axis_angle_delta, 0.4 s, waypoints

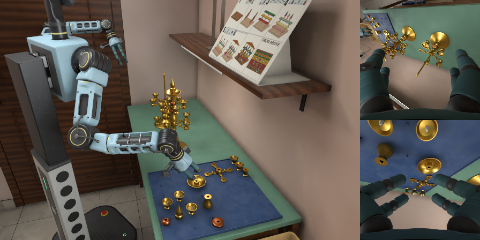R 222 -579 134, 47 -1 -88, 4 100 1, 39, tips 19 -27 112, 19 28 112, -19 27 112, -19 -27 112. L 460 200 421, -2 -59 -81, 56 66 -50, 112, tips 19 66 131, 19 -66 131, -19 -66 131, -19 66 131. Base. Camera -369 -1130 782, 63 63 -45, 71 -71 -1

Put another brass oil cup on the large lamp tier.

right position: -6.7 -6.6 -8.6; rotation: 0.03 0.87 -0.49 11.6; gripper: 3.9; thumb: 0.0 0.0 0.0; index: 0.0 0.0 0.0; middle: 0.0 0.0 0.0; ring: 0.0 0.0 0.0
left position: 0.0 0.0 0.0
base: 0.0 0.0 0.0
